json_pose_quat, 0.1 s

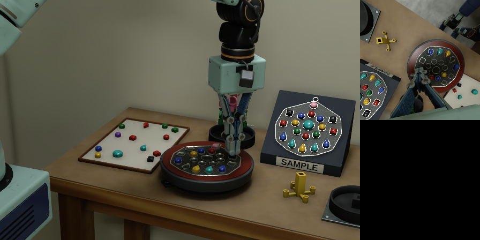R 514 -271 71, 0 0 -100, -67 74 0, 0. Base. Camera -564 -524 575, 88 30 -38, 33 -94 2
{"arm": {"position": [0.514, -0.271, 0.071], "rotation": [0.002, 0.357, -0.934, 0.000], "gripper": 0.000}, "base": [0.000, 0.000, 0.000]}

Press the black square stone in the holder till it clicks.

{"arm": {"position": [0.514, -0.271, 0.059], "rotation": [0.002, 0.357, -0.934, -0.001]}}
